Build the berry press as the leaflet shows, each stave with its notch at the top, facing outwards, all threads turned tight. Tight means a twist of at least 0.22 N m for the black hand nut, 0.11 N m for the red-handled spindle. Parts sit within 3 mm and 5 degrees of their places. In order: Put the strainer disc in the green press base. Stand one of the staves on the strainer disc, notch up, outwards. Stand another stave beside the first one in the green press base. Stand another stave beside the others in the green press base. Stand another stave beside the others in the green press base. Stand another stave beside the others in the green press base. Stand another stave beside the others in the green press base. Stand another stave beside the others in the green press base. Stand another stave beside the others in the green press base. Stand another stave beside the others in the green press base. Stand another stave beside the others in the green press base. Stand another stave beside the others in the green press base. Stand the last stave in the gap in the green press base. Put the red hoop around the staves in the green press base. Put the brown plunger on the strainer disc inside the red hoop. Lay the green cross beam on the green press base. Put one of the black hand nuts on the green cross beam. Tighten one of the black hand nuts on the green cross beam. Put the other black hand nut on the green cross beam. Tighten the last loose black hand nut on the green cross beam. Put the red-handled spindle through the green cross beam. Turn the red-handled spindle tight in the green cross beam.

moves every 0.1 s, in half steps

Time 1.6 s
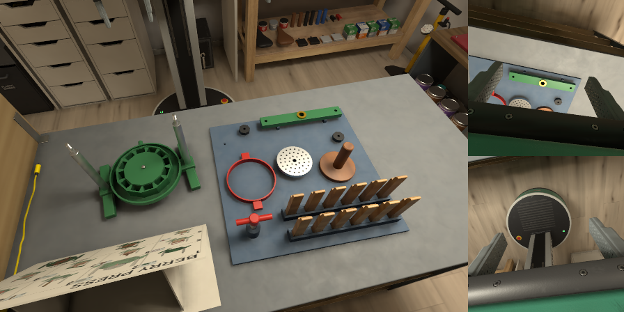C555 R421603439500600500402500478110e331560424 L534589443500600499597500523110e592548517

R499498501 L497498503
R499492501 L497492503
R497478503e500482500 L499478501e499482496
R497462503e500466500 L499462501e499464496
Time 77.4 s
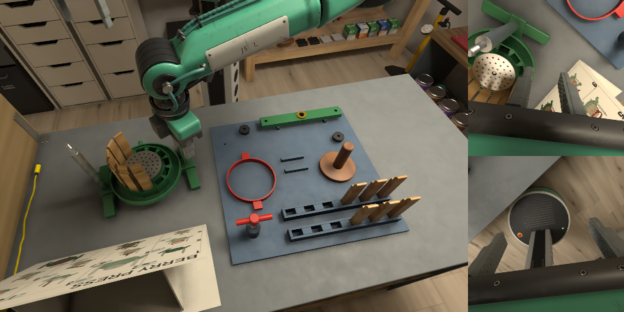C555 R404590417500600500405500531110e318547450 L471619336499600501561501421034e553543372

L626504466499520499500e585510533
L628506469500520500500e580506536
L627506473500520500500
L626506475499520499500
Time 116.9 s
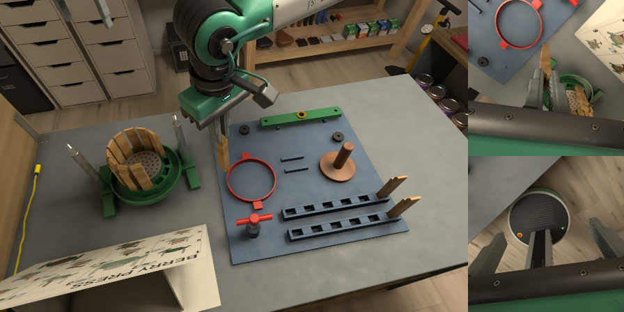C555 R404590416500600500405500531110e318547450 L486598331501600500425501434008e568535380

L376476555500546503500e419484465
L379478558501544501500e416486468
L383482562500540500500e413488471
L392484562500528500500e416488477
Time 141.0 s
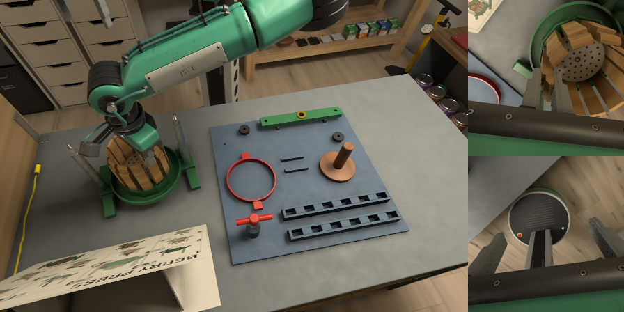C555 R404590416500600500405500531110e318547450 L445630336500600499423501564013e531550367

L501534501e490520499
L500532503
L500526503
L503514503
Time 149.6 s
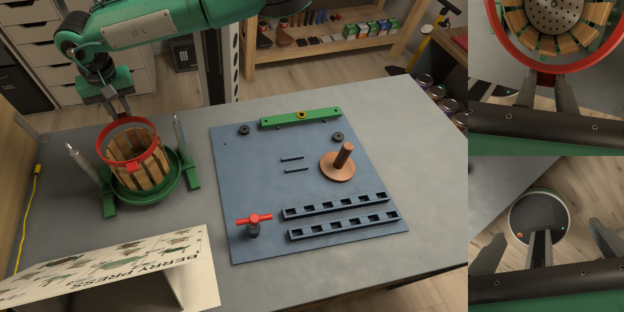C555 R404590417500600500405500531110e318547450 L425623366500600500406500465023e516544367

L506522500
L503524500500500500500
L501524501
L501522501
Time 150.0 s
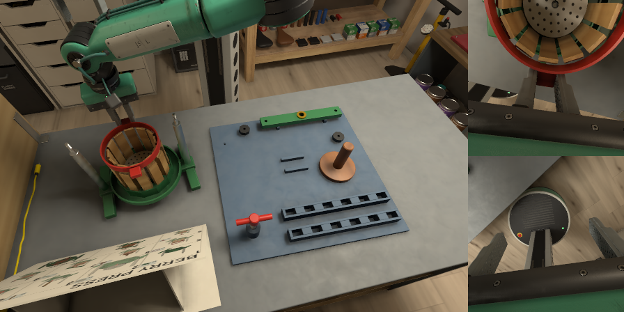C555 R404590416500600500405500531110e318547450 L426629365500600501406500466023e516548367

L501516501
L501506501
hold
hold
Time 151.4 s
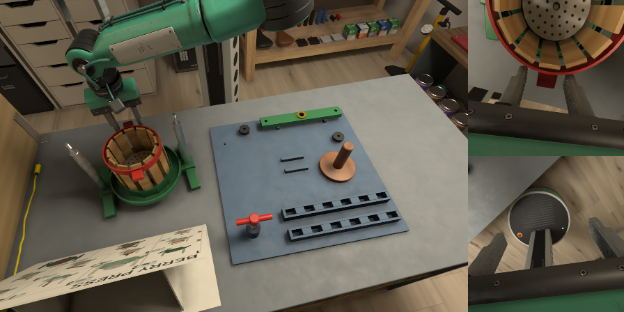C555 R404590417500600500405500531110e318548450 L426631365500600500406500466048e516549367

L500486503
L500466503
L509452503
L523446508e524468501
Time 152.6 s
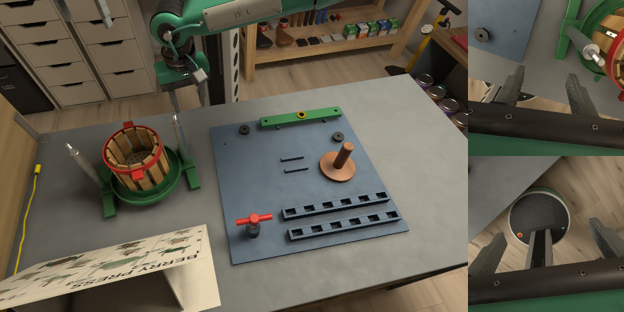C555 R404590417500600500405500531110e318547450 L471620370500600499407499464055e562541376

L633512493501496499500
L631512489
L629516486500498500500
L626516483500496500500e591518581
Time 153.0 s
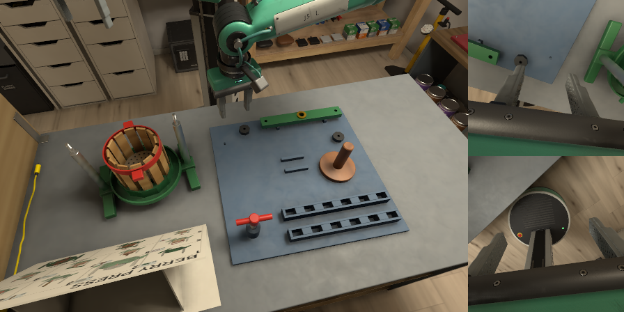C555 R404590417500600500405500531110e318548450 L500623368499600500408499462055e588545392

L627518479e581514583
L624516476499498499500
L627518473500498497500
L626518469500496497500
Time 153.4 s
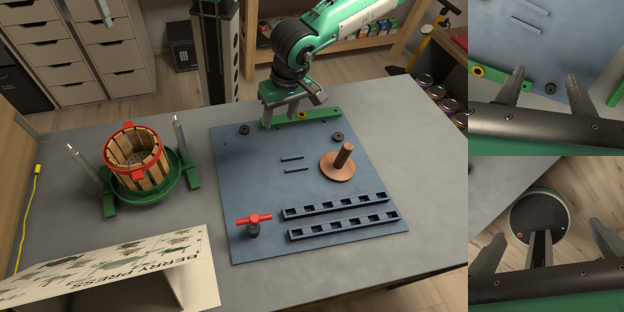C555 R404590417500600500405500531110e318547450 L528627362500600500408500460055e604549411

L624516468
L624518468500498500500
L619518471500498500500
L609514475499498499500
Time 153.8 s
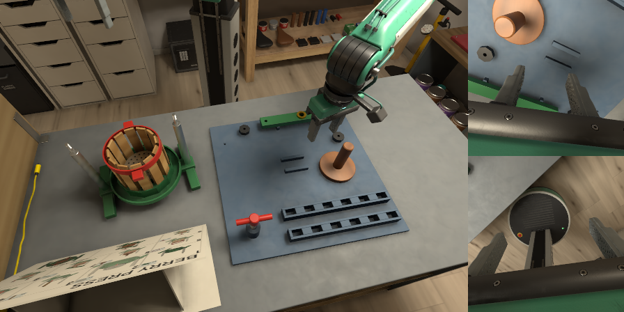C555 R404590416500600500405500531110e318547450 L555631355499600501409500458055e612553425

L586510481
L558506490
L531502497
hold
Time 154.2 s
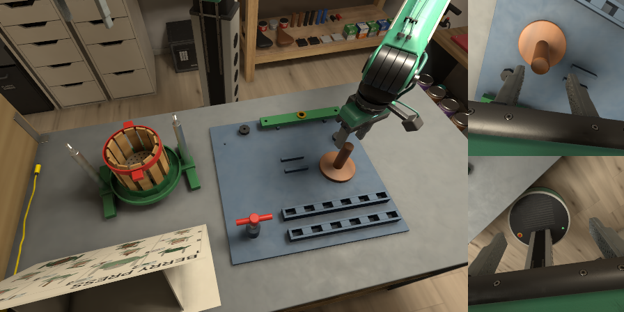C555 R404590416500600500405500531110e318547450 L569633352500600500409500458055e614554430

hold
L499498501
hold
L501506504
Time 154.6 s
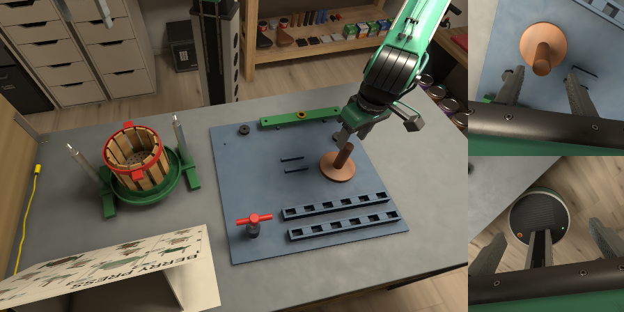C555 R404590416500600500405500531110e318547450 L569634352500600500409500457055e614554430

L506520506
L507532504
L506540503
L503538503
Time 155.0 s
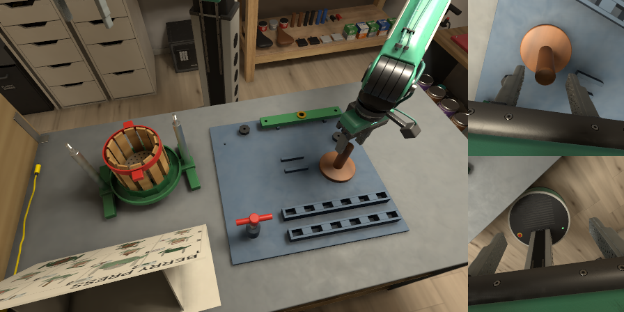C555 R404590416500600500405500531110e318547450 L571640352500600500410500457055e614554429

L500530503
L497518503
hold
hold
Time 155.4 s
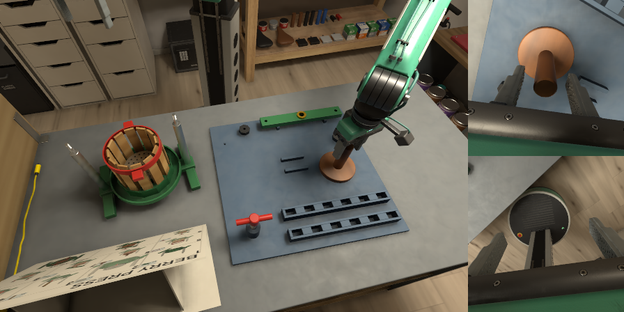C555 R404590416500600500405500531110e318547450 L571645352500600500409500458055e613554428

L500496503500498500463
hold
hold
hold
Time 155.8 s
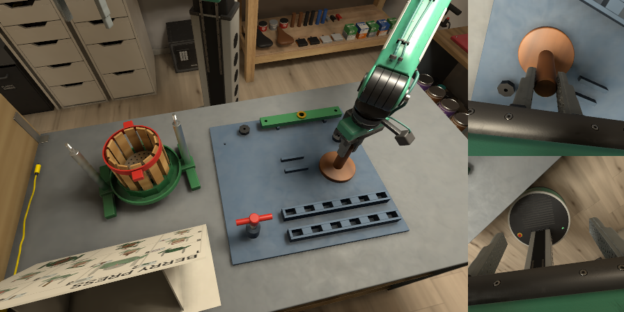C555 R404590416500600500405500531110e318547450 L571645352500600500410500457027e613554428

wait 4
L499496504
hold
hold
hold
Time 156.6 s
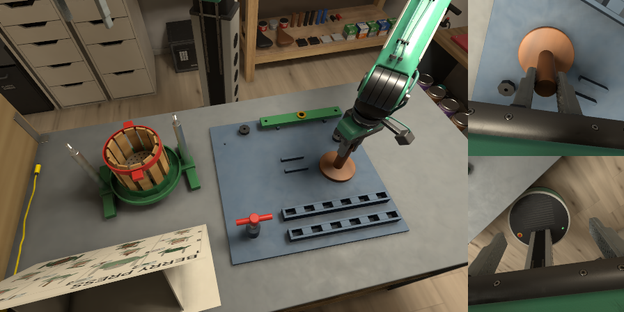C555 R404590416500600500405500531110e318547450 L571645352500600500410500457027e613554428

L499476501
L496452499
L482430490
L462416476
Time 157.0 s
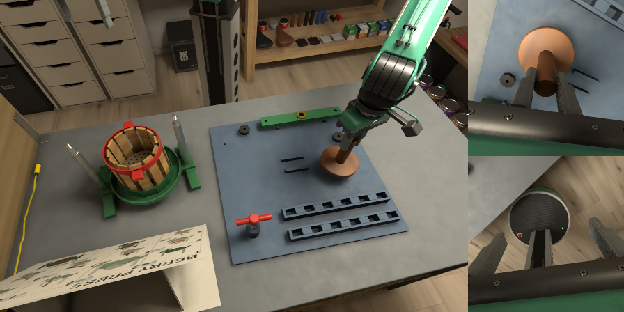C555 R404590417500600500405500531110e318547450 L568634351500600500410500457027e614554429

Re503502500 L435416461500502500500e476480448
L410424451e461472425
L395434447499502499500e453466414
L388444451500502500500
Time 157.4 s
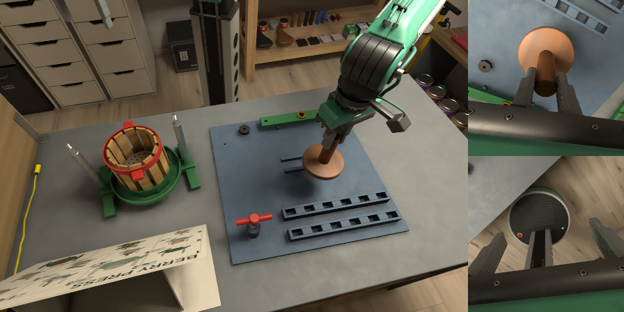C555 R404590416500600500405500531110e318548450 L549619340501600500409501458027e607549415

L384452459499504501500
L381456464
L378460470500502500500e426472419
L371462474500504500500e413466417
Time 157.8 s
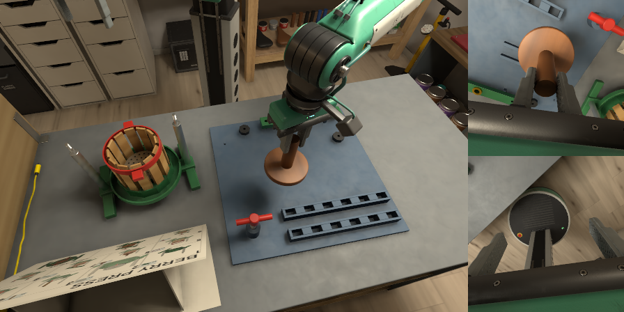C555 R404590416500600500405500531110e318548450 L523610332500600500408500460027e593543398

L371468483
L371470488
L370472495499502501500e405478437
L371474503499504501500
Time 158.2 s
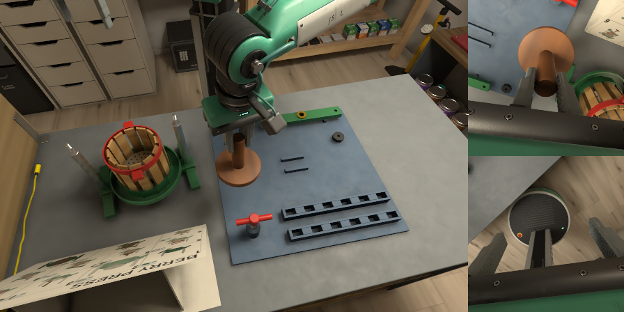C555 R404590416500600500405500531110e318548450 L495605329500600500408500462027e574537383

L370474510500504500500
L371478517500504500500e401488456
L371482522e398486461
L373484529499502501500e395488467
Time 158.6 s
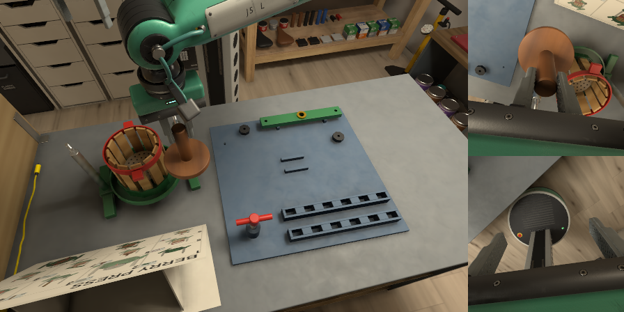C555 R404590416500600500405500531110e318548450 L466601333500600500407500464027e553533374

L376488538e397492474
L379488546500502500500e397494480
L390492549500502500500e407496487
L404496546e418498492
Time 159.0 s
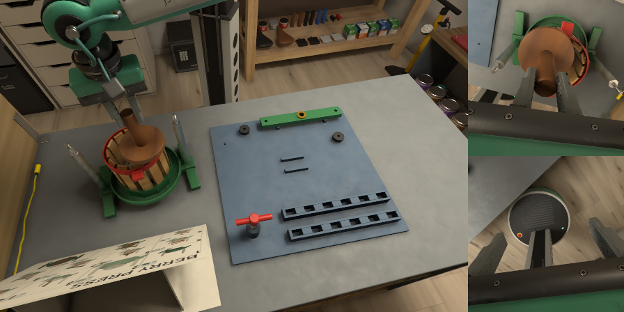C555 R404590417500600500405500531110e318548450 L441600342501600500406501465027e532531370

L434502536e438502495
L462502524
L485502513
hold
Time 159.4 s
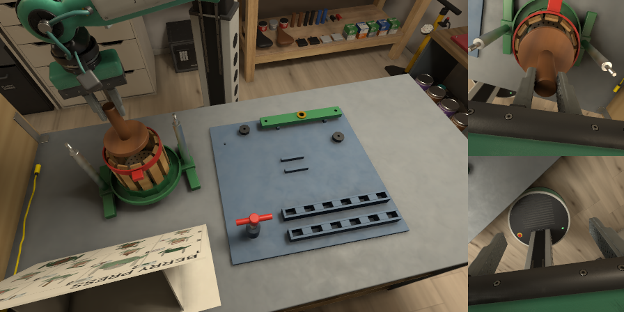C555 R404590417500600500405500531110e318548450 L433600347500600500406500465027e523531369

hold
hold
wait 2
L504498501
hold
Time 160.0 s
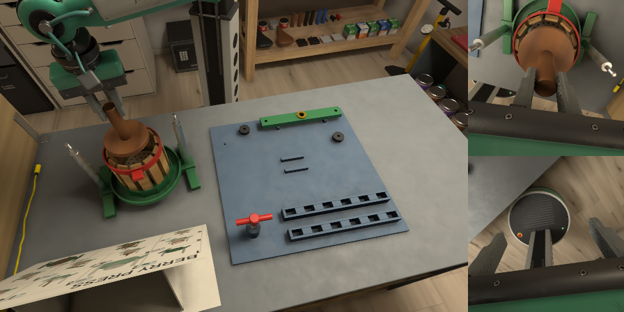C555 R404590417500600500405500531110e318548450 L433600346500600500406500465027e523531369

hold
L503498503
hold
hold
L503518500
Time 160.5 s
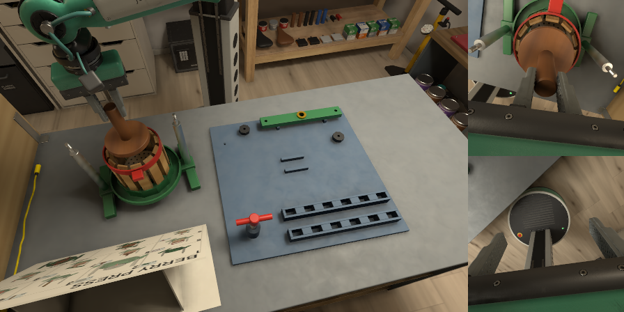C555 R404590417500600500405500531110e318548450 L433601346500600500406500465027e524531369

L503540500
L503560500
L501568501501500501500e491536494
L503572503e489536494
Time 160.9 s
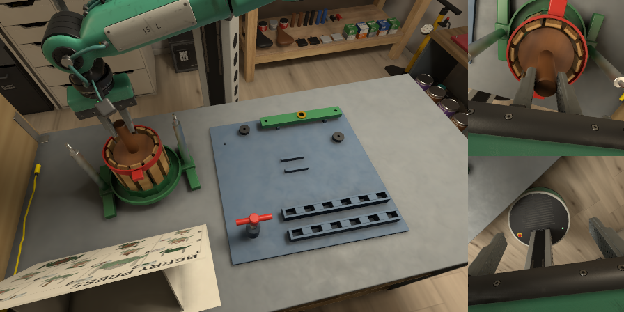C555 R404590416500600500405500531110e318548450 L433615346500600501406500465027e523538368

L503566503e486536494
L503554503
L503540503
L501528504
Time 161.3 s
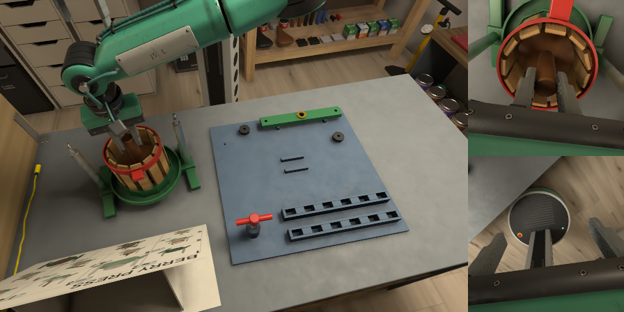C555 R404590416500600500405500531110e318548450 L434626346500600501406500465027e522544367

L503520503
L501510501
hold
hold
hold
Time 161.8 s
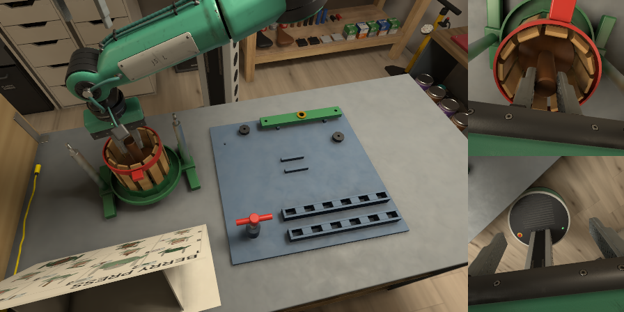C555 R404590417500600500405500531110e318548450 L434628346500600501406500465027e521546367

L501498504500500500519
hold
L501498501
hold
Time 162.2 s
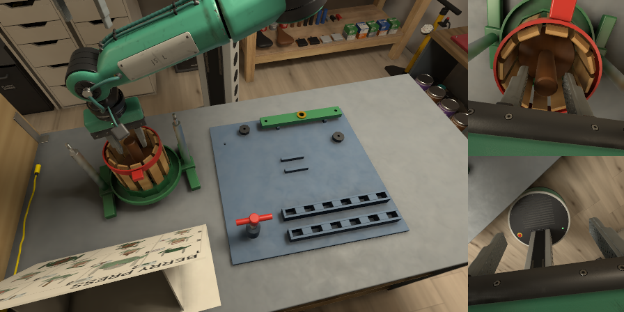C555 R404590417500600500405500531110e318548450 L433628346500600501406500465046e521546367

L501486501
L501466501
L507444507
L513430515e513460504
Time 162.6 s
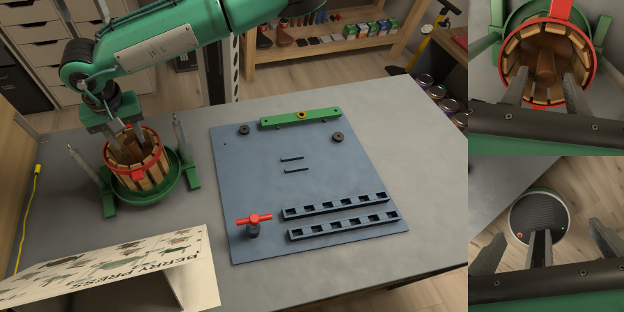C555 R404590416500600500405500531110e318548450 L434622346500600501406500465046e523543367

L533432535500494500500
L563450562500486500500
L587472577500474500506e589472515
L605490584500462500500e601480520
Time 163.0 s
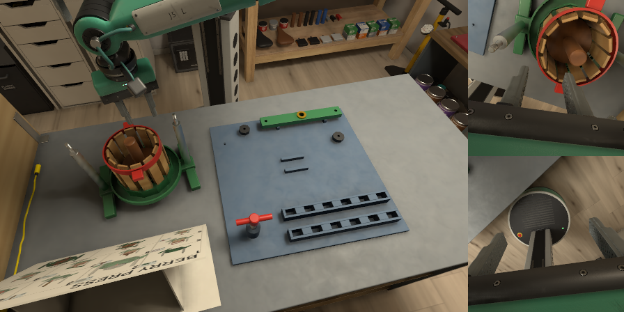C555 R404590417500600500405500531110e318548450 L445611357500600500410500456052e536534369

L614506581501454499500e606490526
L618516577501452499500e609500532
L619522570501452499500e613510539
L622528564501452499500e616518547
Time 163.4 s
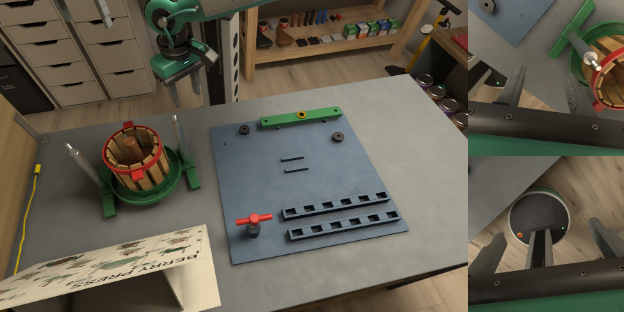C555 R404590416500600500405500531110e318548450 L470614373500600500431499428052e560533377

L624532557501452499500e611524556
L625536553501452499500e614530567
L626540548501452499500
L625542544501452499500
